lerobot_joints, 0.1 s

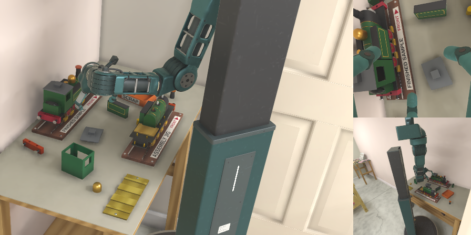R joints -93 10 91 -77 -106 -109, 242 307 148, 54 -22 -81, -84 0 -55, 103, tips 0 -60 152, 52 30 153, -52 30 153. Torso joints 833. Base. Camera -1131 908 1013, 70 -48 -52, -50 -86 12
{"j1.pos": -93.3, "j2.pos": 10.3, "j3.pos": 91.5, "j4.pos": -76.8, "j5.pos": -105.9, "j6.pos": -109.1, "grip.pos": 70, "thumb_x.pos": 0.0, "thumb_y.pos": -59.9, "thumb_z.pos": 152.4, "index_x.pos": 52.1, "index_y.pos": 30.1, "index_z.pos": 152.7, "middle_x.pos": -51.6, "middle_y.pos": 29.8, "middle_z.pos": 152.8, "t1.pos": 832.7, "forward.pos": 0.0, "left.pos": 0.0, "turn_left.pos": 0.0}

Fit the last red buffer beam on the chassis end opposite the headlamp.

{"j1.pos": -95.4, "j2.pos": 14.3, "j3.pos": 85.7, "j4.pos": -74.9, "j5.pos": -100.0, "j6.pos": -101.9, "grip.pos": 70, "thumb_x.pos": 0.0, "thumb_y.pos": -60.2, "thumb_z.pos": 152.4, "index_x.pos": 52.3, "index_y.pos": 30.2, "index_z.pos": 152.2, "middle_x.pos": -51.6, "middle_y.pos": 30.4, "middle_z.pos": 152.8, "t1.pos": 832.7, "forward.pos": 0.2, "left.pos": 0.0, "turn_left.pos": 0.0}
